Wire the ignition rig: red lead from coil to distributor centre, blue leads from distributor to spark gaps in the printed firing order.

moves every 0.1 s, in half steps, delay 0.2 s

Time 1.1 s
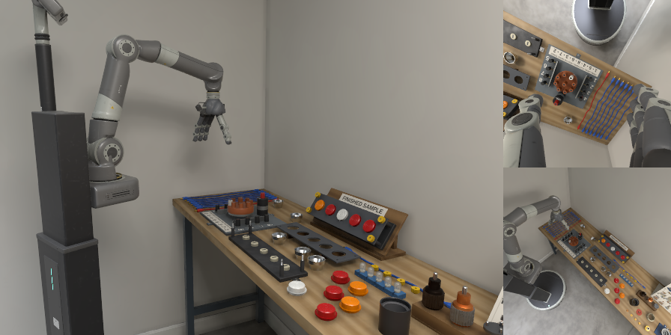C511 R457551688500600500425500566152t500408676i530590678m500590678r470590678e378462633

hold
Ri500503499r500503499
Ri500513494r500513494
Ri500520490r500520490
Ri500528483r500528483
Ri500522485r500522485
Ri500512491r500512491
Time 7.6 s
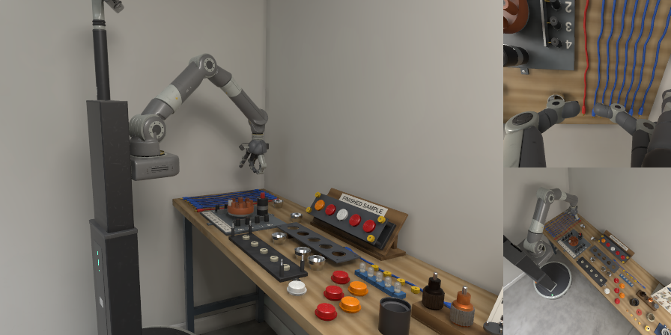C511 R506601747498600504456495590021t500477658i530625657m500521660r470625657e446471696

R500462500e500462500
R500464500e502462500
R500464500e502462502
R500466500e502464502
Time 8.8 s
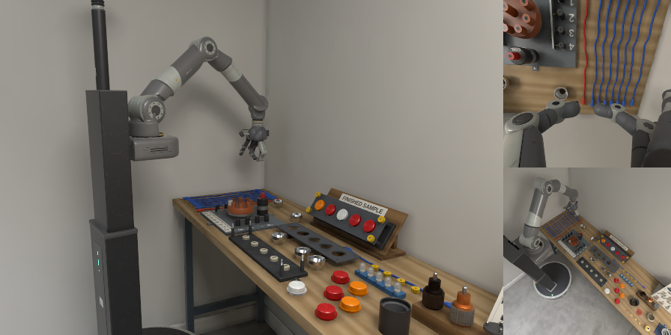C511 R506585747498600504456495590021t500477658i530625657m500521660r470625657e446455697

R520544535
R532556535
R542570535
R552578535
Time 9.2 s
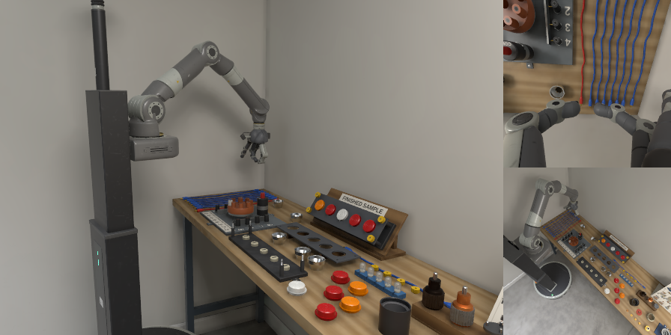C511 R509590752498600504456495590021t500477658i530625657m500521660r470625657e449461701

R557584530
R560586524
R560586518502498498500
R557582511
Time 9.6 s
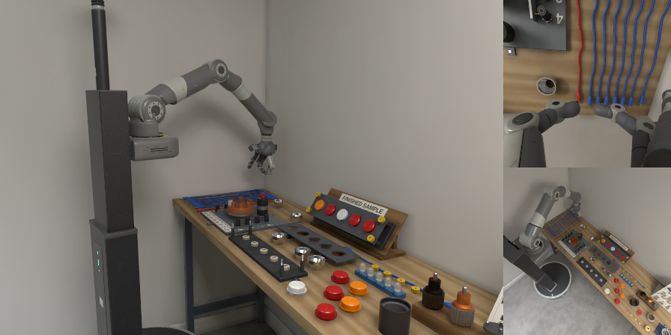C511 R519607759497600504456495590021t500477658i530625657m500521660r470625657e458480707

R542576502
R527568495
R514554493
R505540497
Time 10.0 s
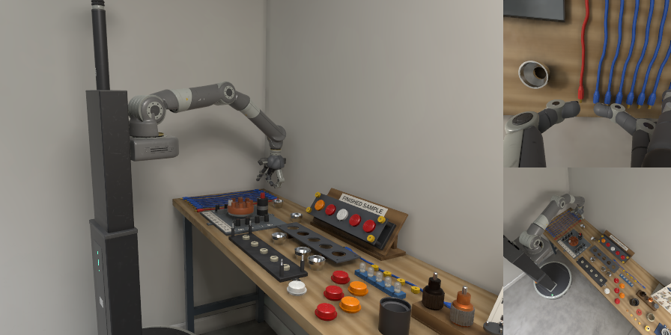C511 R531625762497600504455495589021t500477658i530625657m500521660r470625657e466504708

R500520498
R500506498
hold
hold
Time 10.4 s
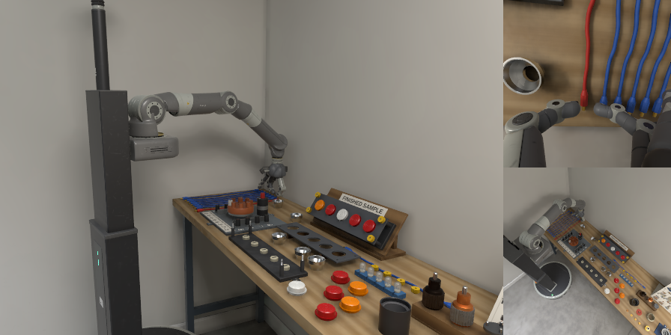C511 R532635761497600504455495589021t500477658i530625657m500521660r470625657e468512708

R500500500
hold
hold
R497520495
R495538493
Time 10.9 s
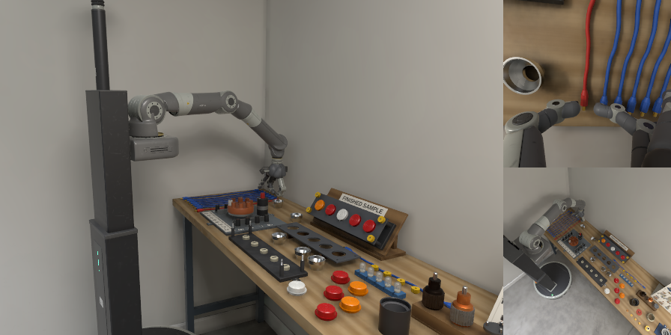C511 R532635761498600505455495589021t500477658i530625657m500521660r470625657e468512708

R495538495
R500526500
R500520500
R500516498t500505500m500496500
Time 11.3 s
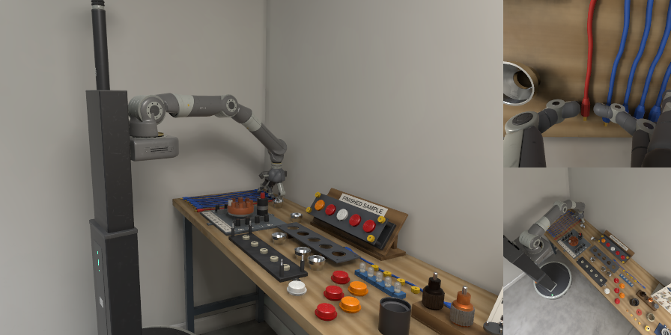C511 R532641760497600504455495589021t500477658i530625657m500521660r470625657e469516707

R502514500t500506500
Rt500506500m500497502
Rt500504500m500498502
R500512500t500501498i500499501m500497499r500499501
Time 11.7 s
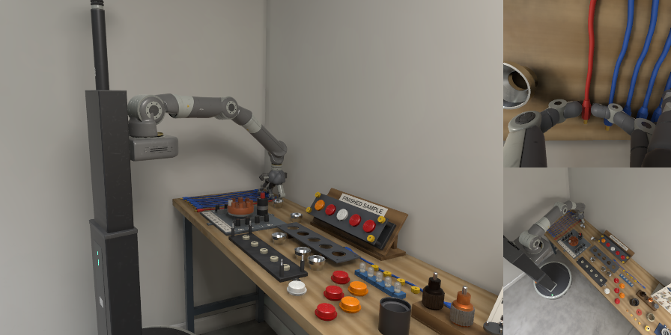C511 R532643760497600506455494589012t500481658i530625657m500516658r470625656e469518707

Rt500508495i500495505m500486492r500495505
Rt500514491i500493506m500476484r500493506
Rt500517490i500493506m500474483
Rt500517491i500492506m500473484r500493506
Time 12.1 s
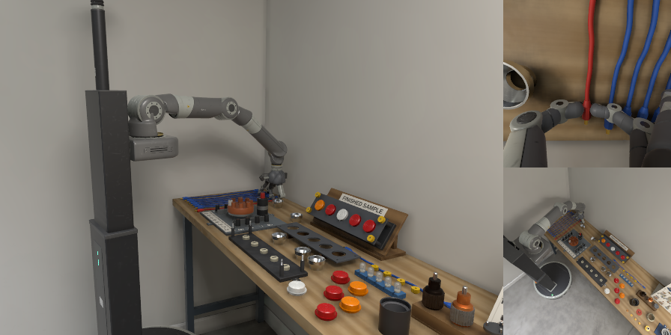C511 R532643760497600506455493589008t500483656i530623659m500514657r470625657e469519707

Ri500492506m500473483r500492506
R495502497i500492506r500492506
R487486493i500492505r500492506
R480464490t500518489i500492505m500471481r500492506e485444515
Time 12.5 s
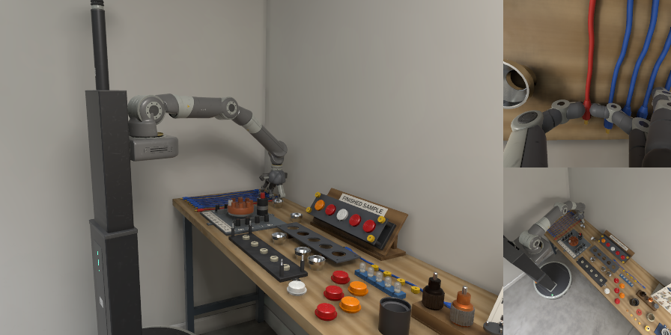C511 R532643760498600506455493589006t500484656i530613666m500514658r470619662e469518707

R472440488i500493504m500472482r500492505e480416510
R467422483498508500500t500516491i500492504m500475484r500492505e479400504
R464410478498524502500t500513493i500493504m500479488r500492505
R466410477497540504500t500514492i500494503m500477486r500492505
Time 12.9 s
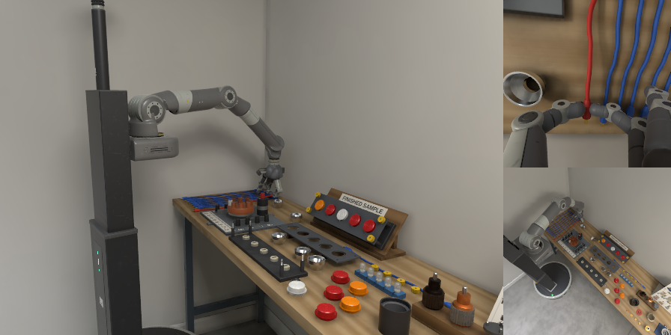C511 R527634758498600505456494590006t500485657i530604672m500514659r470609669e467506708

R472424478497550504500t500516490i500495502m500474483r500493504
R478442479499556504500t500518488i500498501m500472480
R484454480501560504500i500498501m500471479
R488462479505560503500
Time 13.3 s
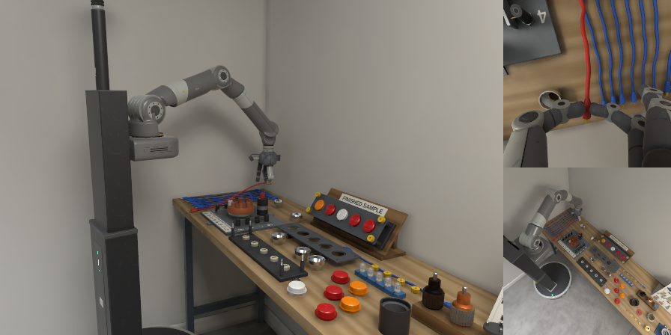C511 R520616753499600505486494599006t500485657i530596676m500514660r470600674e460484708

R490466478508558502500r500499500
R489470475512554502500
R491474474518554504500e491452472
R493476472524554505500i500499500r500497501e500454459
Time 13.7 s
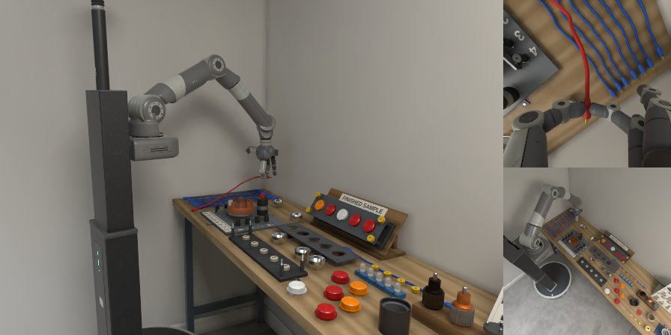C511 R518607749501599511532489594006t500485657i530595676m500514660r470598675e455473706

R493480472525550507500
R495482473529548508500t500516490i500498500m500474483r500496502
R497484473531548510500t500513492i500496501m500479487r500495502
R498488471532546514500t500510494m500484490r500495502
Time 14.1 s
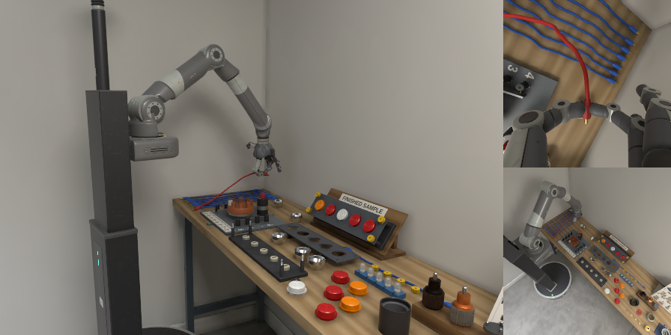C511 R516603743505596528566476571006t500485657i530594677m500514660r470595676e454462697

R497490473531544516500t500509495i500499501m500484491r500498501
R497490475531544518500t500511494i500501500m500481489r500501499
R497488475535542521500t500509495m500484491r500501499
R497488473536540524500t500511493i500501499m500482489r500502499
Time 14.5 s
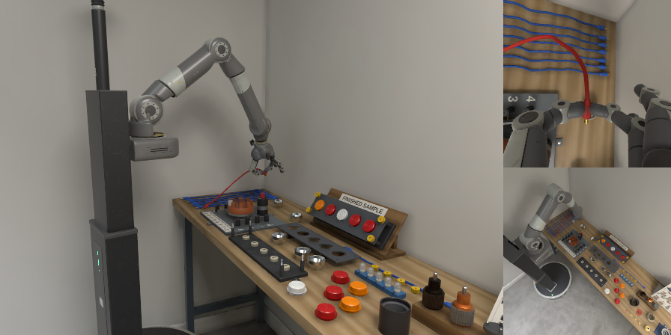C511 R515600738509588547589472536006t500485658i530592677m500514660r470591678e462457678

R498490471537538528500t500513492i500502499m500478486e537518407
R496492469541534529500t500515491m500476484r500502499e535526417
R496490467546528525500t500517489m500473481
R496490458551520518500t500519488m500471479
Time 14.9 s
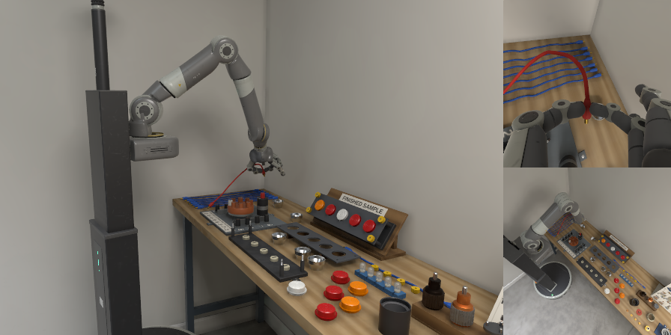C511 R515597732510575566599485501006t500485658i530593677m500514660r470593677e471458656

R496490448557512509500i500501500
R494488436555510501500
R491484413542514496500
R488486398525522495500
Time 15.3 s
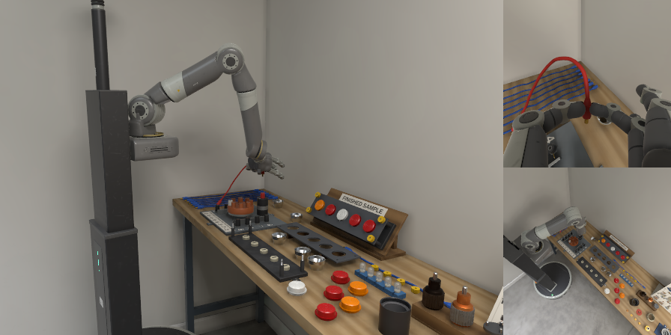C511 R514594722515546588599500484006t500485658i530594676m500514660r470594676e479469634

R489500392513532496500
R494524409506534499500
R500552447502524500500
R505566483500514502500
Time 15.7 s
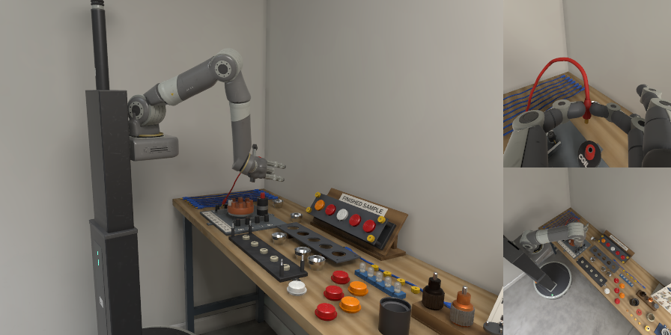C511 R513592700534531589593500464006t500485658i530595676m500514660r470594676e477477611

R507558504
R504540509
R501518504t500517488
Rt500516490i500499500m500474482r500500501
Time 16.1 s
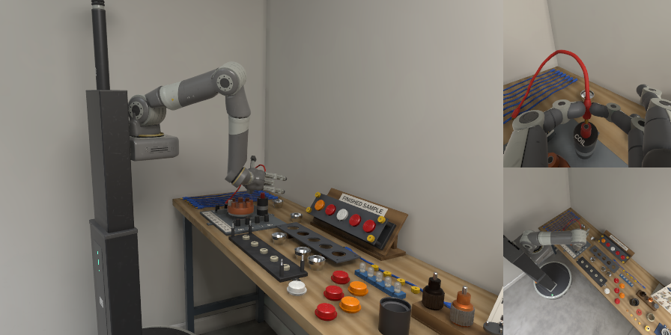C511 R514604696542531585590501456006t500485658i530595676m500514660r470594676e480489605

Rt500513492i500496501m500478486r500497502
Rt500509494i500495502m500483490r500495502
Rt500508495i500498501m500485492r500497501
Ri500501500r500501500
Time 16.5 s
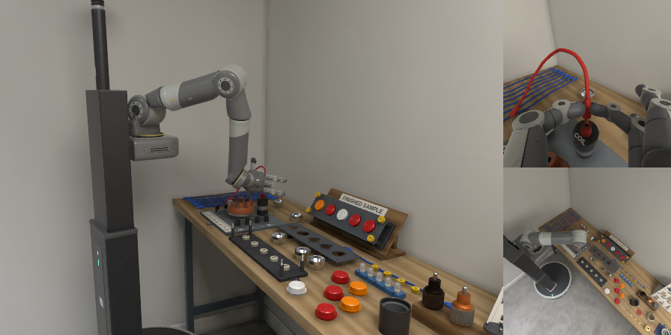C511 R514606696542531585590501455006t500485658i530592677m500514660r470593677e481491605

R500500500500502498500
Ri500502499r500503499
hold
hold
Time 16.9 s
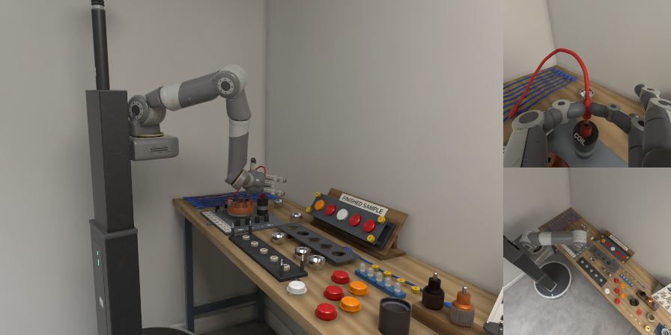C511 R515606696543531585589500455006t500485658i530592677m500514660r470593677e481491605

R499502496
R497504493
R499506496e498510489
R500508500
R501506504i500501499
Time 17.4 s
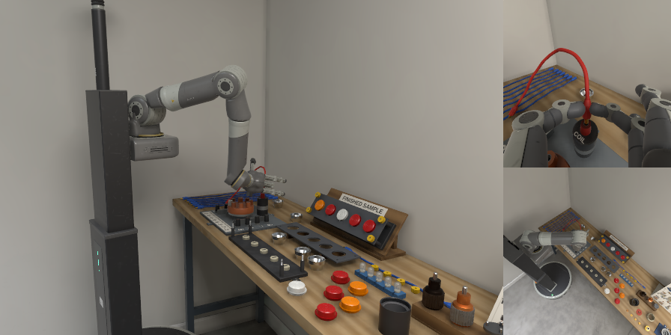C511 R514606696543531585589500455006t500485658i530593677m500514660r470594677e481492605

R503504507
R505502507
hold
R497502495
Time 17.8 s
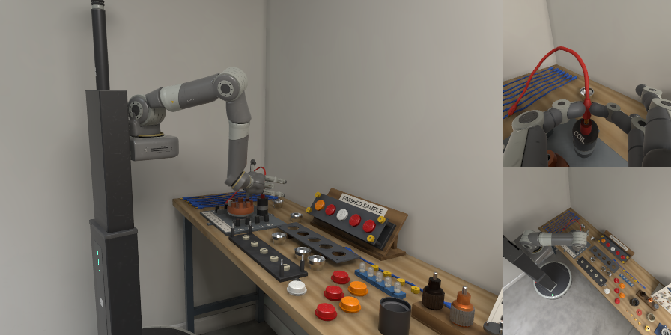C511 R515607696543531585589500455006t500485658i530593676m500514660r470594677e481493604

R492504488
R491506484t500509495m500485491
R493508484t500511493i500501500m500481488r500501499
R495510487t500513491m500478485
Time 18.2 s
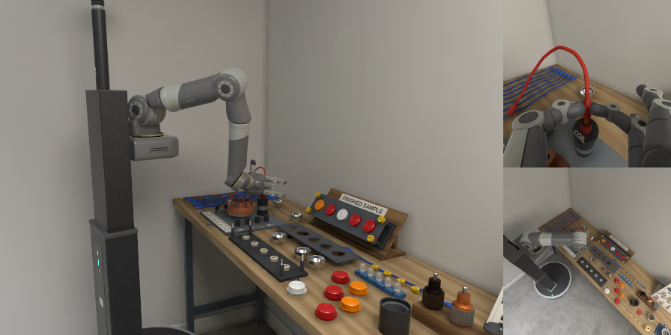C511 R514608696543530585589500455006t500485658i530594676m500514660r470594677e481494603

R496510491t500516490m500475483
R497512493t500517488m500472480
R497512493t500519487m500470477
R498510491500500502500
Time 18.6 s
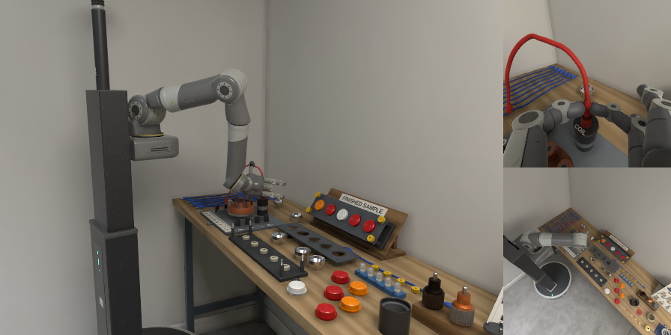C511 R513609694543530585589500455007t500484658i530595676m500514661r470595676e481495602

R496512491
R496516491
R497516493
R497516493
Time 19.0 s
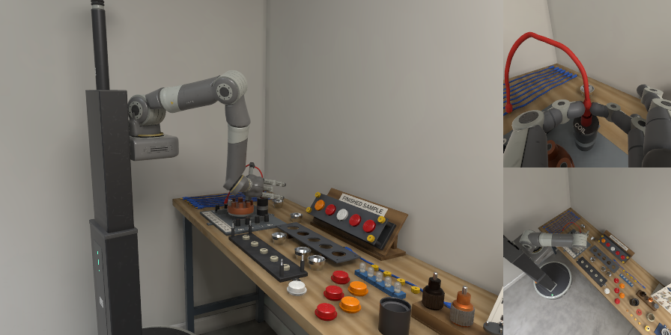C511 R513610694543529585589501455007t500484658i530595676m500514661r470595676e481496602

R497518493
hold
hold
hold
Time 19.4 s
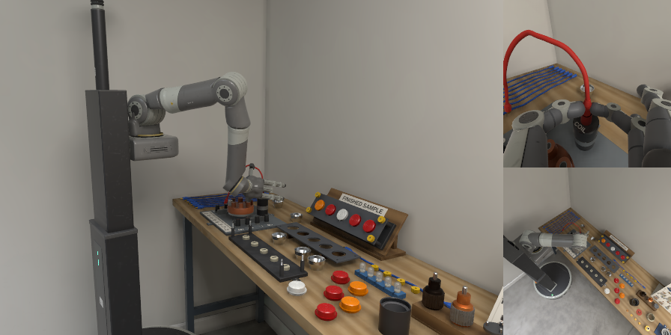C511 R513611694543529585589501455007t500484658i530595676m500514661r470595676e481498602

hold
R498508498t500512493m500480488
R500498498t500502499m500496499
R500496498t500499500m500501500
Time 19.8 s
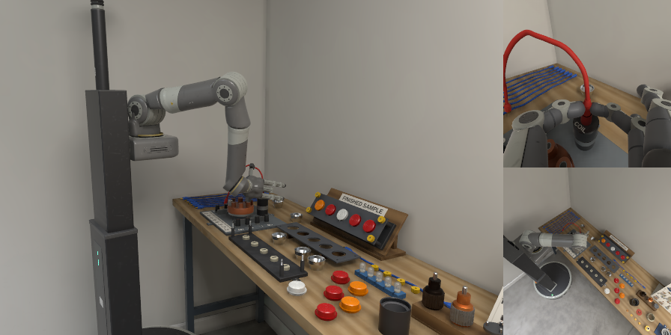C511 R513611694543529585589501455007t500484658i530595676m500514661r470595676e481498602

R498496498t500497500m500503500
R496492491t500496500m500504500
R491488484t500495500i500505498m500505500r500505497
R487484475t500497499i500515492m500503499r500516492
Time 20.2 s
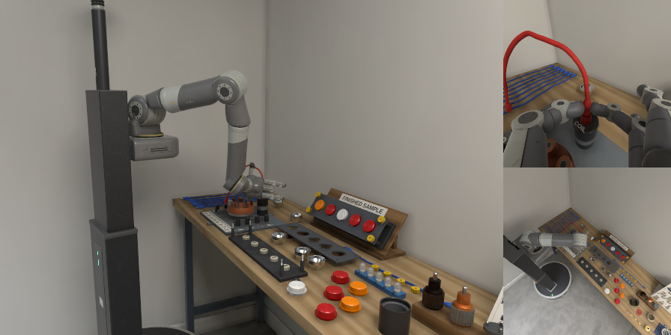C511 R513610693543530585589501455009t500483659i530595676m500516661r470595676e481496602

R485478471t500497499i500517491m500502499r500517491
R487460471498498500500t500498499i500516490m500502499r500520488
R488442477494496499500t500498500i500515489r500514489e469430494
R491430494487490495500i500512491m500501500r500511491e463406511
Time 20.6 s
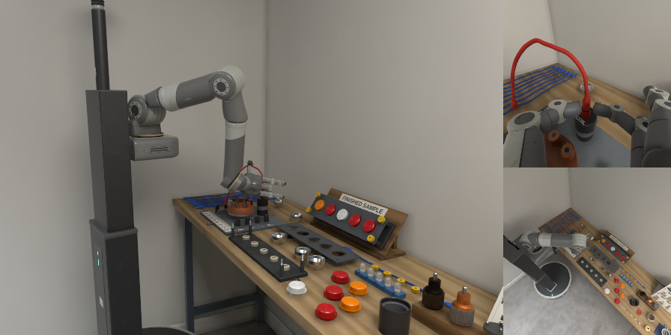C511 R511607689543531585589501455017t500479658i530604672m500519660r470605671e478491599

R494424511477484493500i500508493e459384543
R493426523471480494500i500504496r500504497
R488432538467476493500i500502498
R482440547463474491500
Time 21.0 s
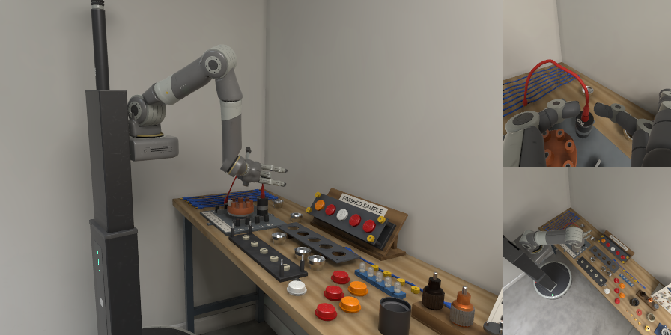C511 R509592686538538584592493461020t500477658i530623659m500521660r470623659e470471603

R474448558459470490500
R466454571455468489500
R462464580453468489500
R458478579453468489500
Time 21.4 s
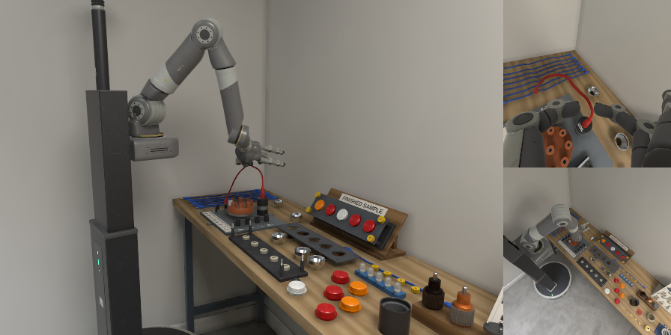C511 R504579696525559577597480484021t500477658i530625657m500521660r470625657e457445624

R465490564462472488500
R473498546469480490500
R475502536475484493500
R474504538477484493500
